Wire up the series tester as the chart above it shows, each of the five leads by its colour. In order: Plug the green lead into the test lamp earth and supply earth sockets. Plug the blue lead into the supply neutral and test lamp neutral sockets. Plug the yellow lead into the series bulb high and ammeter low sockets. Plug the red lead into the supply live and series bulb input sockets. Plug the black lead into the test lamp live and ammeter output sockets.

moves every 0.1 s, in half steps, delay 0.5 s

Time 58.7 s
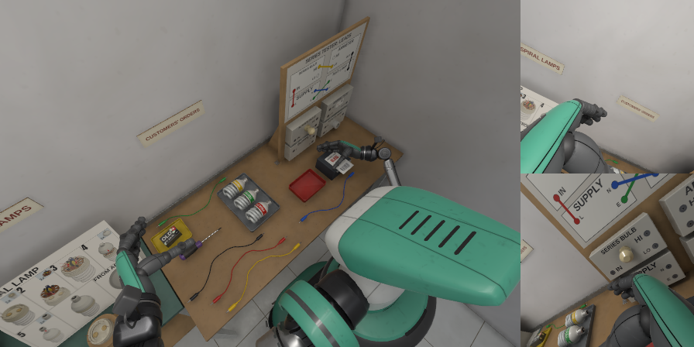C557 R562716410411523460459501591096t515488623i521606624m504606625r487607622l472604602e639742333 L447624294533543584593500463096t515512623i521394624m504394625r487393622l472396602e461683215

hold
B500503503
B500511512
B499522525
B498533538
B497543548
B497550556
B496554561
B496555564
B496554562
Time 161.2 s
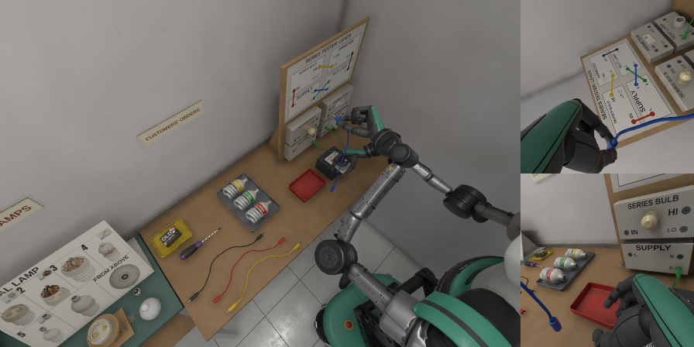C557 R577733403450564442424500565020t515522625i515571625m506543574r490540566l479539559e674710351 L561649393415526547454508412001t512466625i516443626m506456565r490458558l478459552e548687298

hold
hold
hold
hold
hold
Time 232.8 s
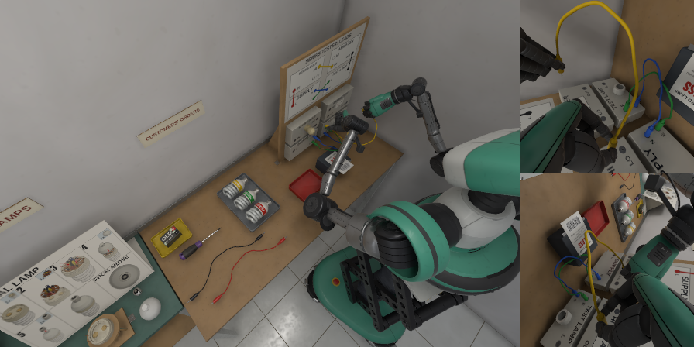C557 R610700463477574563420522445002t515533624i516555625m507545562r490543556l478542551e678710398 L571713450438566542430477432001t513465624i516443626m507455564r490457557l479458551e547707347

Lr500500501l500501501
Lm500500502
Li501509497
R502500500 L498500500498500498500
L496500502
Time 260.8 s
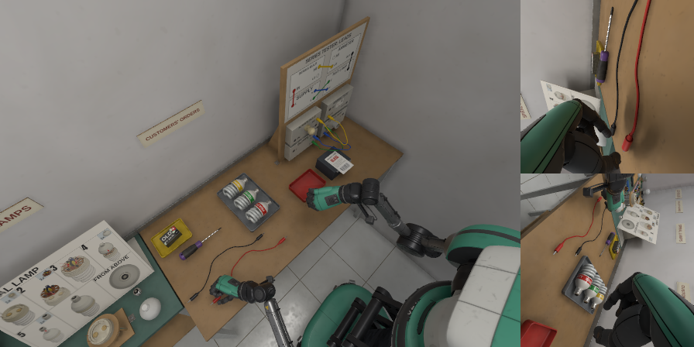C557 R542708358474571566411510455014t515526625i515568625m506543574r490540566l479539560e630728323 L452760281440568457565510425013t515473624i515434625m506456574r490460566l478461560e531727206

hold
Lt506500500
Lt506500501
Rt500496499i500503500 Lt504496501i500504501
L498508498i500504500
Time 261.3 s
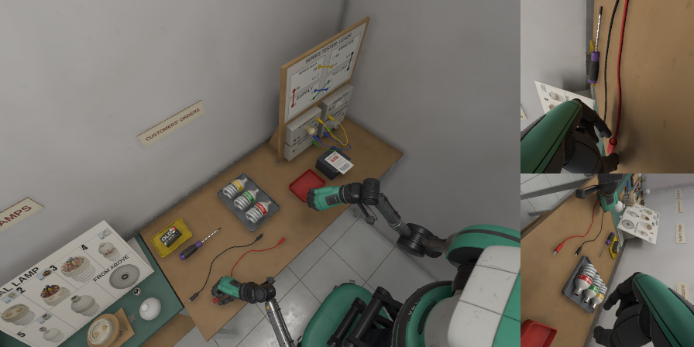C557 R542707358474571566411510455014t515526625i515568625m506543574r490540566l479539560e630728323 L453764282440567457565510425013t512473624i515434625m506456574r490460566l478461560e531727207

Lt504495500i501505500
Lt504493500i501506500
hold
Lt504493500i500506500
Lt504493500i501508500
L498508498500498498500t504498499
Lt504493498i501508497m500500499r500500499
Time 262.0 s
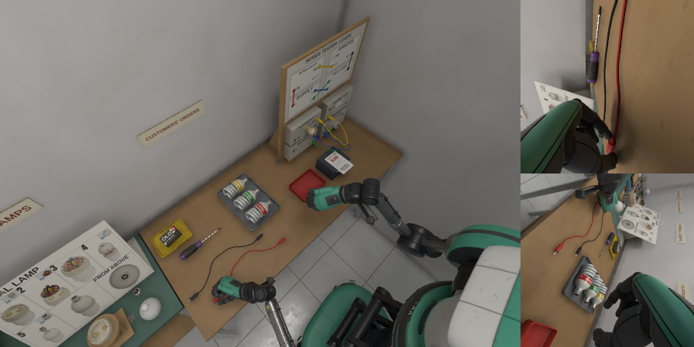C557 R542707358474571566411510455019t515523624i515571625m506543574r490540566l479539560e630728323 L453764281440567457565510425008t510470624i516438626m506456574r490460566l478461560e531727207

Lt505487496i502513495m500500497r500500497l501499498
Lt505483495i503516493
Li503517493m500500497r500500497l501499497
Li503518493m500500497r500500497
Lm500500497r500500497l500500498
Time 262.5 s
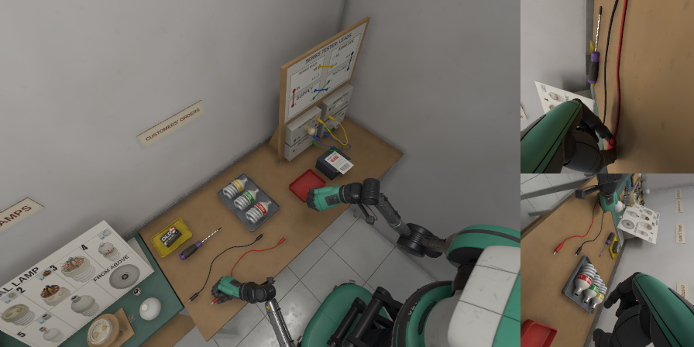C557 R542707358474571566411510455020t515523624i515571625m506543574r490540566l479539560e630728323 L452764282440567457565510425002t511466625i516442627m506456574r490460566l478461560e531727207

R498500500498502500500 L500500496m500500497r500500497l500500498
R494502499494504501500 L500486496
R490506497486506501500e490498501 L506458501500504500500t504485495m500500497r500499497l500499498
R486508497478510502500e491494509 L517424512500508504500t503486496i503515495m500500497l500499498
R482512498470516503500e487492509 L537404529499518508500t503491498i502510497m500500497r500499498l500499498
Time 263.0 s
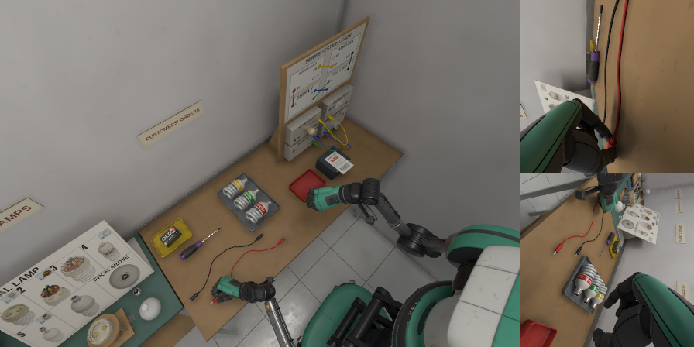C557 R542707358474571566411510455020t515523624i515571625m506543574r490540566l479539560e630728323 L452764282440568457565510425000t512464624i516442626m506456569r490460561l479460556e531727207

R480514498466520505500e489490513 L559398547497528514500t502492498i501509497m500499498r500499499l500499498
R478516496462520505500e489492509 L574400560498536518500t502490497i501510497r499498499
R476516496462520505500e486494505 L580402565498538520500t502488496i501511496
R476514496462520505500e487494507 L578402565498538520500t502486496i502513496m500500499
R476516496464520505500e488496503 L576402565496538518500t503485496i503515495r500499499e479488514
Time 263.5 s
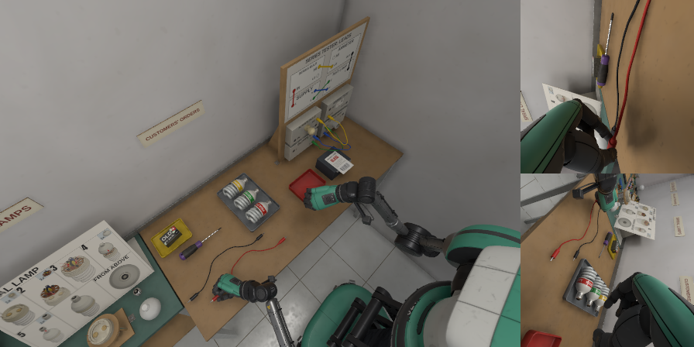C557 R539709357478579557408503461020t515523624i515571625m506543574r490540566l479539560e628727324 L455752284436566460561511421001t512465625i517443626m506456565r490459558l478459553e530727205

R478518498464518505500e490496503 L574402565498536518500t503484495i503516494e476488524
R478516496462518505500e492494505 L572400566497534516500i503517493
R478518496462520505500e499494510 L572402566497532514500t504484494
R478516498462520505500e501494510 L572400566497530516500t504485495i501514494
R478520498464520505500e496498500 L572400568499530516500t505483495i501515494
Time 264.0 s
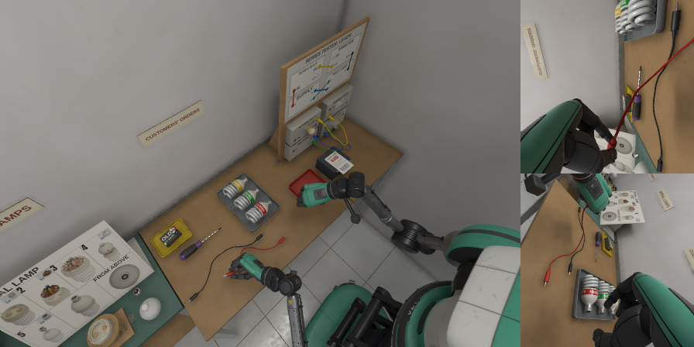C557 R534714356482593532403489479020t515523624i515571625m506543574r490540566l479539560e625725326 L473727301417554483531517406001t512465625i516443626m506455563r490457556l478458551e528725205

R478518498464520505500e498498502 L570400568499530514500t504486496i501513495
R478518496462520505500e498498502 L568400566499530514500t504484495i502515495
R480518498462520503500e498500500 L564402562497530514500
R480520498462520505500e502500502 L549404554499528514500t505483494i503516494
R478520496464520505500e500502498 L530408541499524512500t505483495
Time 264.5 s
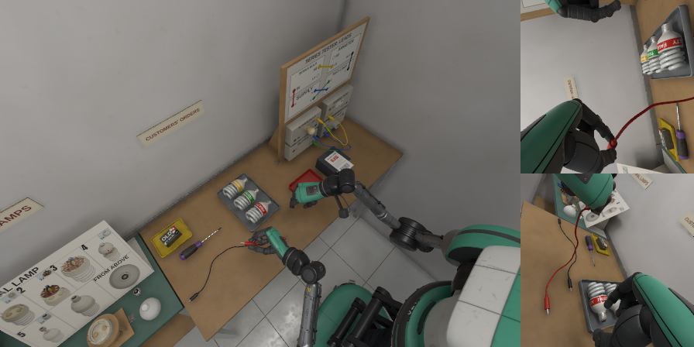C557 R528719354481598504402481500020t515523624i515571625m506543574r490540566l479539560e624724327 L491701318409541506502517402001t511465624i516444626m506455563r490457556l478458551e523721218

R478522496464520505500e502502498 L509416527499520508500
R478520496464520505500e502502498 L493426515499516506500
R480520496462520505500e501504494 L484438505501512506500
R480520496462520505500e504502498 L480446502501510506500
R480522496462520505500e504502498 L478448502500510504500t504488496i501511496m500500499
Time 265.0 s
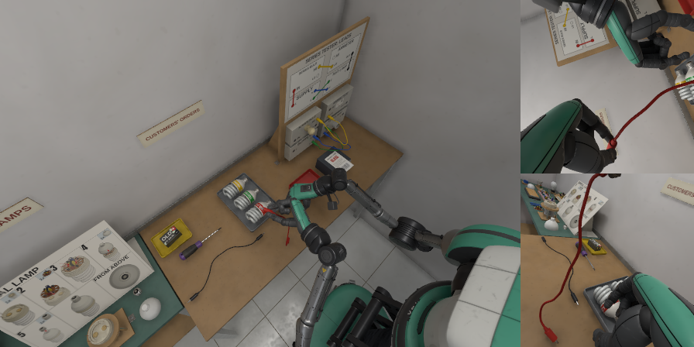C557 R522724352476594476404481523020t515523624i515571625m506543574r490540566l479539560e624724328 L504677334409530527476515404001t511465624i517444626m506455563r490457556l478458551e518712234

R480522496464520503500e503504494 L478450502500510504500t504491498i500507498
R481522494464518503500e503504494 L480452502500508504500m500500501r500500501
R481520494468518505500e503504494 L480452500500508504500r500501501l501500501
R486516495474514504500 L482456502500508504500m500500502
R490512497480510502500 L488468501
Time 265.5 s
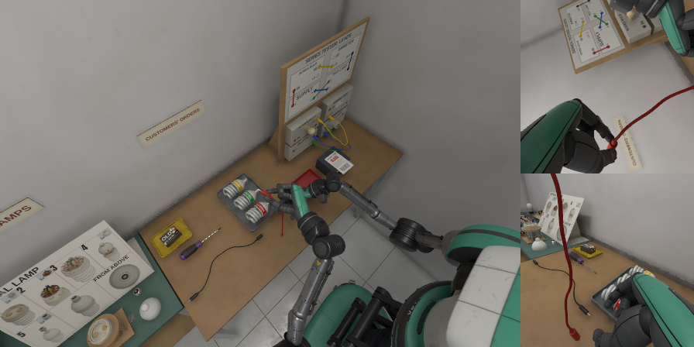C557 R516728350466581452411488544020t515523624i515571625m506543574r490540566l479539560e624725327 L501661337411526537465512407001t512465625i517444626m506455563r490457556l478458551e513704238

R494504499488506501500 L492482501
L498492500
Lt501491497i502509497r500500501l500501501
hold
hold
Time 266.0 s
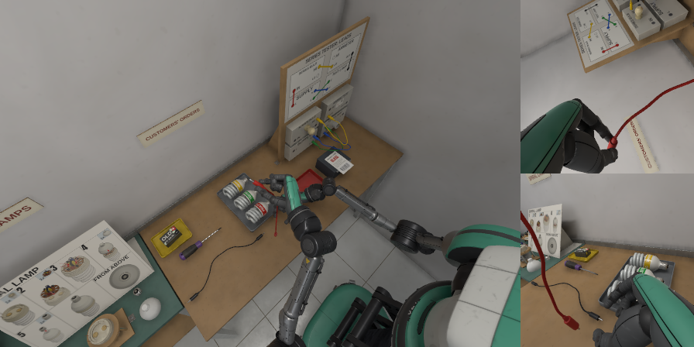C557 R512732349457566438417499556020t515523624i515571625m506543574r490540566l479539560e624726325 L496650337413523543459511410002t513465625i516443627m506455564r490458557l479458552e509697239

hold
hold
hold
hold
hold
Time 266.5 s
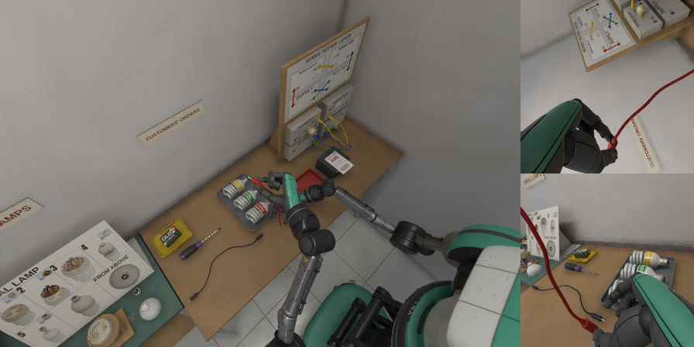C557 R511732349456564437418500557020t515523624i515571625m506543574r490540566l479539560e624726325 L496649338413523543459511410002t512466625i517443626m506455565r490458558l478459553e509697240

hold
hold
hold
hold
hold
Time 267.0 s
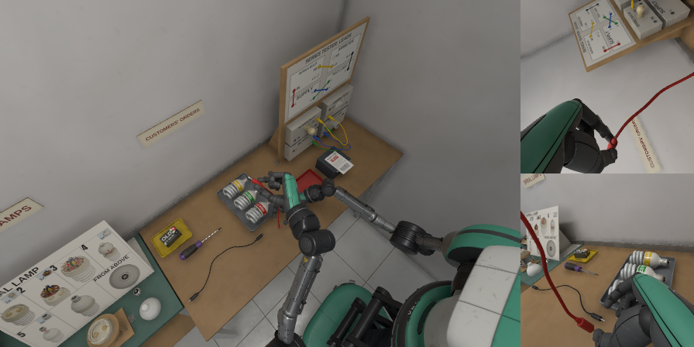C557 R511732349456564437418500557020t515523624i515571625m506543574r490540566l479539560e624726325 L496649338413523543459511410002t512465625i517443626m506455565r490458558l478459553e509697239

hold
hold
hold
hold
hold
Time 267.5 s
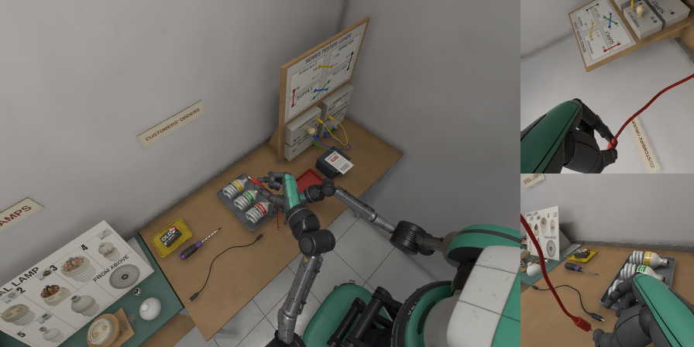C557 R511732349456564437418500557020t515523624i515571625m506543574r490540566l479539560e624726325 L496649338413523543459511410002t512465625i517443626m506455565r490458558l478459553e509697239

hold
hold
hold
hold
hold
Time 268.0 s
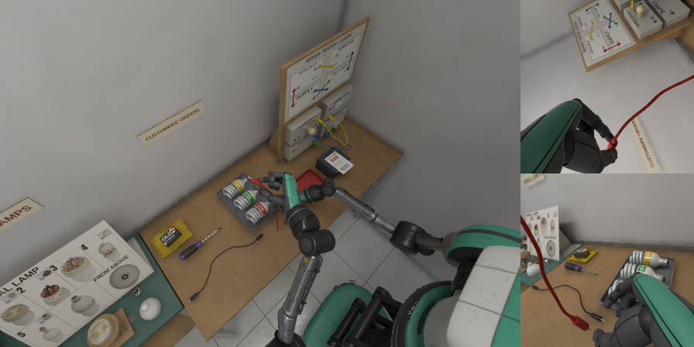C557 R511732349456564437418500557020t515523624i515571625m506543574r490540566l479539560e624726325 L496649338413523543459511410002t512465625i517443626m506455565r490458558l478459553e509697239

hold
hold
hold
R501496494508500499500i500499500
R501494488516502499500t501505500i501494499m500500499r500500499l500500499
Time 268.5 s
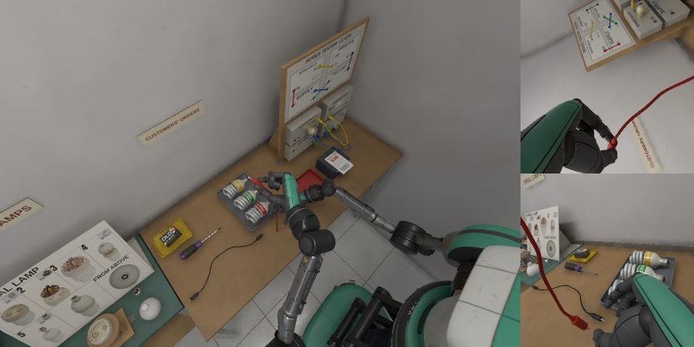C557 R511732349456564437418500557020t515523624i515571625m506543574r490540566l479539560e624726325 L496649338413523543459511410002t512465625i517443626m506455565r490458558l478459553e509697239

R502488476530502495500t500501500i500498500m500501500r500501500l500501500 L500498498
R501486466540502494500t500502500i500497500r500501500l500501500
R492490457538502495500t500507499i500493499m500500498r500500498l500500499
R484498453530502495500t500501500i500498500m500499500r500499500l500499500
R483502463t500498501i499503501m500500501
R486502477506500499500t500496501i499505501r500500501e498500502
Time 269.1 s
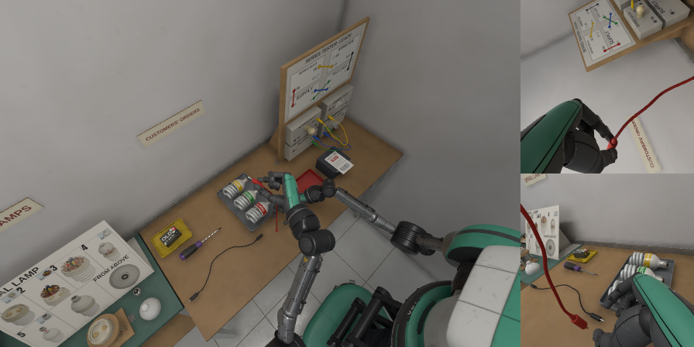C557 R511732347456569442419497558016t515525624i516568625m506543574r490540566l479539559e625726324 L496649338413523543459511410002t512465625i517443626m506455565r490458558l478459553e509697239

R493502491e501498508
R498502496e503498506
hold
hold
hold
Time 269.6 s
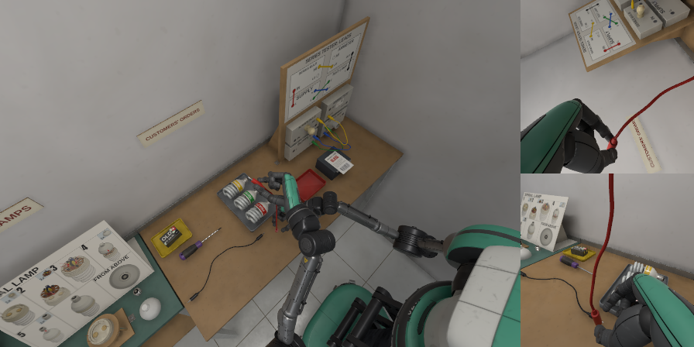C557 R509731339458582462419486557014t515526624i515567626m506543574r490540566l478539559e625728322 L496649337413523543459511410002t512465625i517443626m506455565r490458558l478459553e509697239

hold
R500498498498500500500t500506500i500494500
R497498494494500503500
Rt500506500i501493500
Rt500505500i501493500
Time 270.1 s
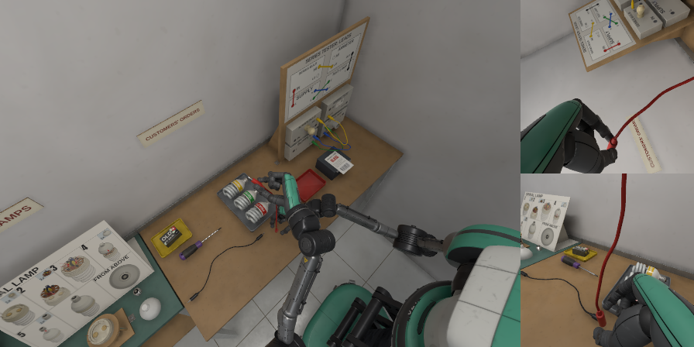C557 R508732338458582462419485557016t515525624i515569626m506544575r490540566l478539559e626727323 L496649337413523543459511410002t512465625i517443626m506455565r490458558l478459553e509697239

R500498500t500504500i501493500
Rt500505500i501493500 Lt501491498
Rt500501499i500497499
Rt501507498i501492497m500500499r500500499
Rt501512496i502488495m500500497r500500497l501501498
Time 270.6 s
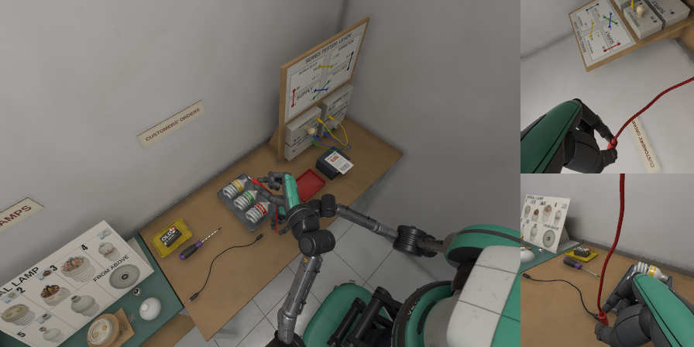C557 R508731337457581459419486557005t515532625i516561626m506544575r490540566l478539559e625728322 L496649337413523543459511410002t512465625i517443626m506455565r490458558l478459553e509697239

Rt502516495i503486494
Rm500500497r500500497l501501497
Ri502486495m500500497r500500497
Rm500500497r500500497l500500498
R502498500500498500500m500500497r500500497l500500498
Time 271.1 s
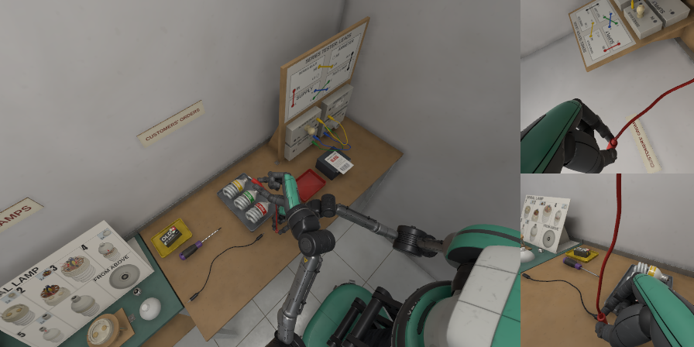C557 R508731337457581460419486557002t515533624i516556626m506544573r490540565l479539559e625728322 L496649337413523543459511410002t512466625i517443626m506455565r490458558l478459553e509697239

R504494502506494499500 L502504496498502500500
R509488505516488499500m500500497r500501497l500501498 L501510492496502498500
R517480507528478497500 L501522484492504497500
R525472508538470495500m500500497l500501498 L500530476489506493500
R529470511544466494500m500500497r499501498l500501498 L501542468485506491500
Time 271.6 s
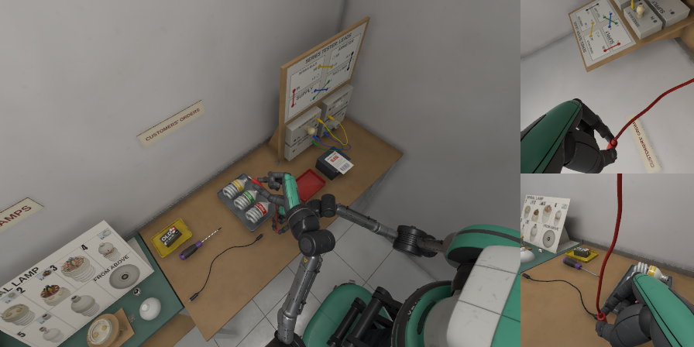C557 R508731337457581459419486557001t515534624i516556626m506544568r490540560l479540555e625727322 L496649337413523543459511410002t512465625i517443626m506455565r490458558l478459553e509697239

R529468511546464496500 L501552462481508490500
R531470511546464496500 L500558458479508490500
R531468511546464496500m500501499r500502499 L500560456479508490500t502489497i501510497r500500499l500500499
R529470509546464494500 L502560458479508490500t502488496i501511496m500500499l500499499
R529470507544462494500 L502562462479510490500t503487496i502513495r500499498
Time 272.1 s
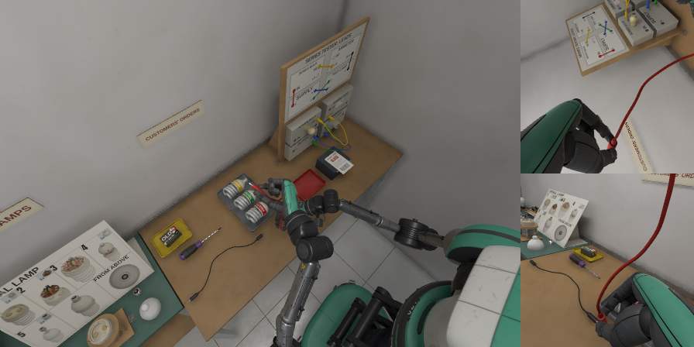C557 R513727339466590474410477536001t515534624i516556626m507544564r490541557l478541552e628724330 L496655333415530544456506411002t512466625i517443626m506455565r490458558l478459553e508699235

R529472507544462494500 L503564466479510490500t503485495i502515494l500499499
R529472507544464496500 L503566468481508488500t503487496i501512496m500500499
R527476506546464496500 L503566470481508490500t503491498i501508498e507520465
R526476504546464494500 L504566474481508490500
R526478504546464494500 L504568476481508492500m500500501r500500501l501501501
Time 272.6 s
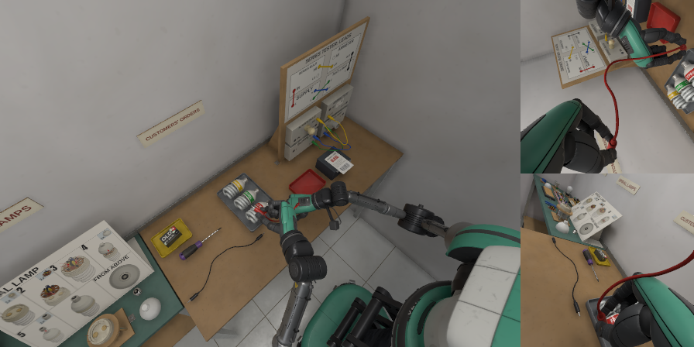C557 R521720343474597503403474496002t515534624i516556626m507545563r490543556l478542551e632716341 L497671323422544544449495414001t511465625i516444626m506455564r490458557l478459552e506703223

R526478504544464494500 L504568476483506492500r500501501
R526480504544464494500 L504568476483506492500
R526478504546464496500 L506564477483508490500
R526478504546464496500 L504556482485506491500
R524482504542466496500 L503546484487506493500
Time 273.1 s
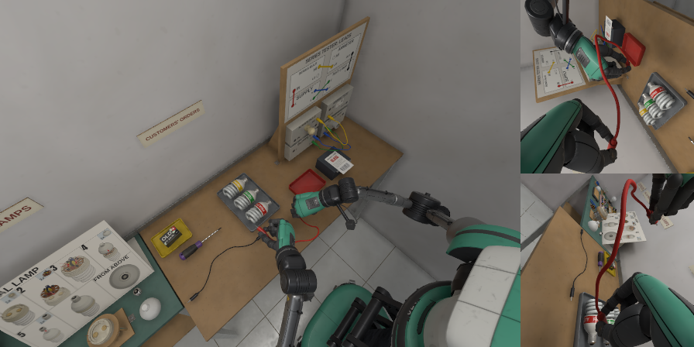C557 R527714346473591532410488459002t515534624i516556626m507545563r490543556l478542551e636709348 L498688315429557542442486420002t512465625i517443627m506455563r490457556l478458551e508707214

R518484504532474495500 L503532490491504495500
R512490503522482496500 L501520494494502497500
R506494501512492499500
hold
R502500500500500500500
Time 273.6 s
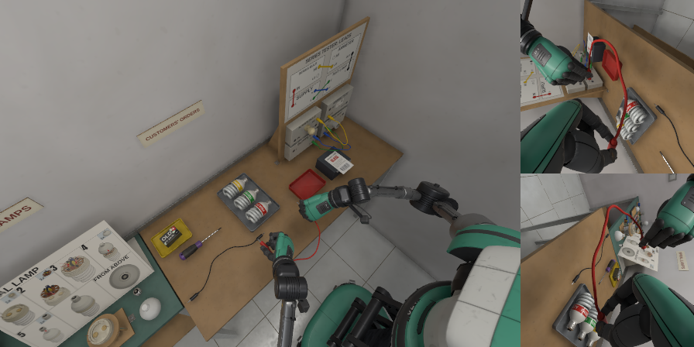C557 R534708348462574555427512433002t515534624i516556626m507545563r490543556l478542551e642702353 L500704310436567537436481426002t512465625i517443627m506455564r490458557l478459552e510709206

Rt502513496i502488496
R500500500t502509498i501492498
Rt501507498i500494498m500500501r500500501
Rm500499502l501500501 B502498498
Ri501492497r500499502 B507492492
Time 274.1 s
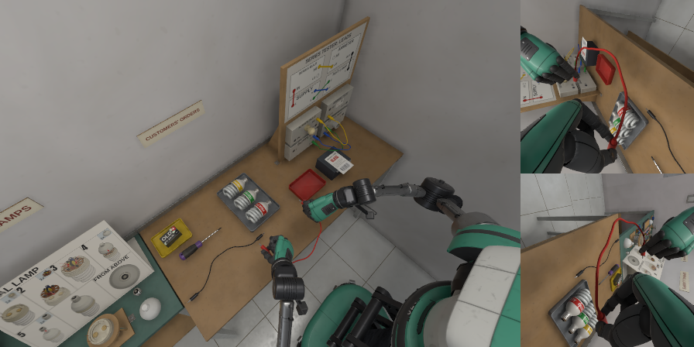C557 R535707348459569560433521429002t515534624i516556626m507545563r490543556l478542551e644700354 L500707309437569536435480427002t512465625i517443627m506455564r490458557l478459552e510710206

L500500500 B515484483
B523475473
B530468465
B535462460
B538459456
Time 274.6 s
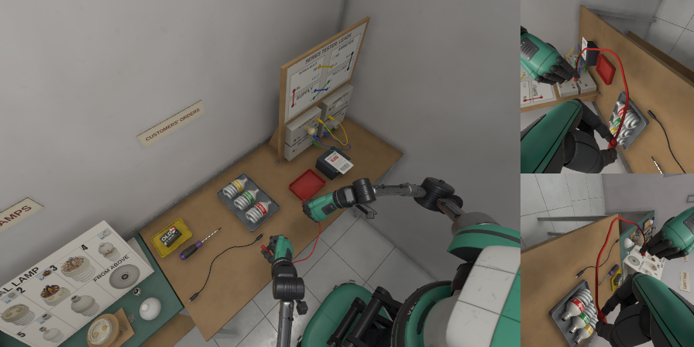C557 R536706349459569560432521430002t515534624i516557626m507544564r490543557l479542552e644700355 L500706310438569537435480427002t512465625i517443627m506455564r490458557l478459552e510710208

R502498500 B538457455
B537458455
B535460458
B531465462
B526472470
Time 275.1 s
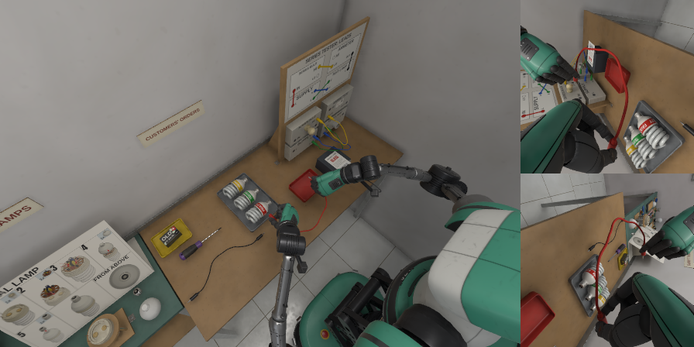C557 R549707380467569564424521438002t515534624i516557626m507544564r490542558l479542552e658700372 L509707345443569544426480435002t512465625i517443627m506455564r490458557l478459552e506710241

B519480478
B511489488
hold
hold
hold
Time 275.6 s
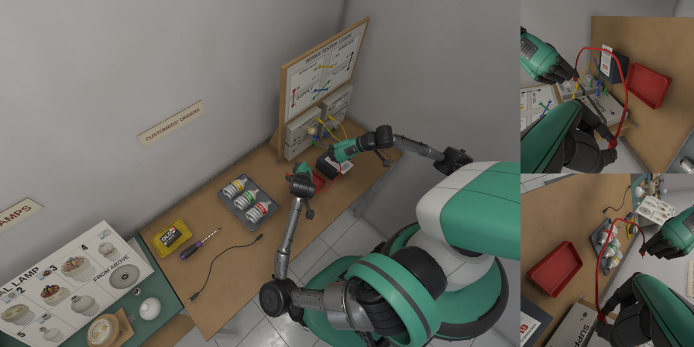C557 R570707413476569568416520449002t515534624i516557626m507544564r490542558l479542552e676700389 L526707384449569551418479446002t512465625i517443627m506455564r490458557l478459552e508710281

hold
hold
hold
hold
hold
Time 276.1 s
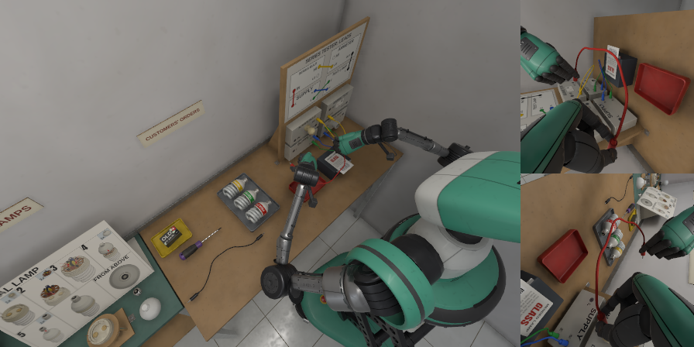C557 R573706416477569569415521451002t515534624i516557626m507544564r490542558l479542552e679700392 L528706388450569552417480448002t512465625i517443627m506455564r490458557l478459552e509710287

R502500500 L507510509502498500500
R505502508500498500500 L514526525502496500500
R509504515498496498500 L528550548504492498500
R514504523498494498500 L538568565506488497500
R519506530496490498500 L545580576506486497500t503490497i501509497m500501501
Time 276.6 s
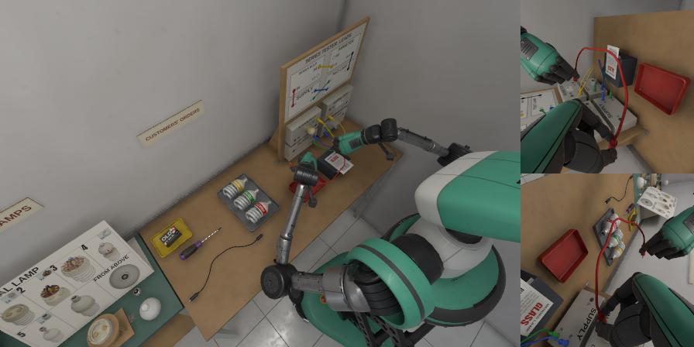C557 R573707416477569569415521451002t515534624i516557626m507544564r490542558l479542552e679700392 L528707389450569552417480448002t512465625i517443627m506455564r490458557l478459552e509710287

R523510536496488496500 L548582580506484497500t503489497i501511496
R526510542496488496500 L548582580508484497500t503487496i501512495m500500499r500499499l500499499
R528512546496486496500 L548584580508486497500t504486495i502513495
R528510544496486496500 L544582580508486497500t504484495i503514495
R526510540496488496500 L535574579508488497500t504483494i503516494m500500499
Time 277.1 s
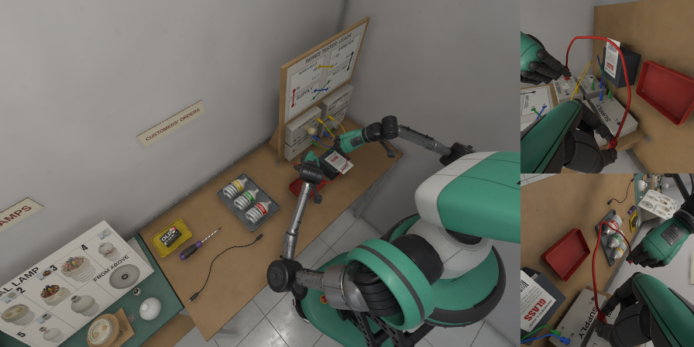C557 R576708420475570567418521447002t515534624i516557626m507544564r490542558l479542552e682699392 L535720401447569550421482441001t512465625i517443627m506455564r490458557l478459552e516715293

R521508532496490498500 L511550571506492499500e528492546
R517506527498492498500 L484524562504496500500e500474542
R510504517498494498500 L470504545r499500499
R505502512 L476500526
L489498511t503486496i501514495
